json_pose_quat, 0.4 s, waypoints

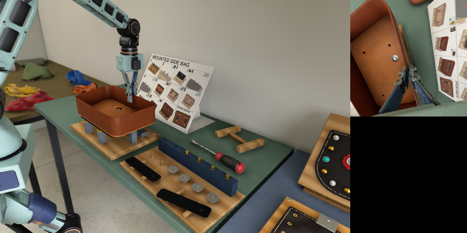R 476 209 135, -2 -1 -100, 93 38 -2, 3. Base. Camera 276 -727 477, 36 84 -41, 92 -39 2
{"arm": {"position": [0.476, 0.209, 0.135], "rotation": [0.006, -0.558, -0.830, 0.008], "gripper": 0.003}, "base": [0.000, 0.000, 0.000]}

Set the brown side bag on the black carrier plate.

{"arm": {"position": [0.478, 0.210, 0.129], "rotation": [0.007, -0.558, -0.830, 0.011], "gripper": 0.001}}
